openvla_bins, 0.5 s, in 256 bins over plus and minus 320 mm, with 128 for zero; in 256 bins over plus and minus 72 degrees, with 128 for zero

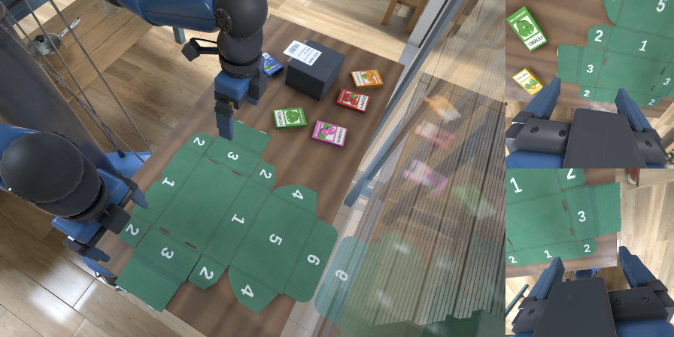R -224 99 542, 0 45 89, -48 79 -40, 94. L -26 -107 640, -4 52 85, -47 74 -47, 94. Base. Camera 668, 3 -48 -88

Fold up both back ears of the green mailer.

152 121 154 140 134 125 61 111 156 140 115 121 131 69 128 128 128
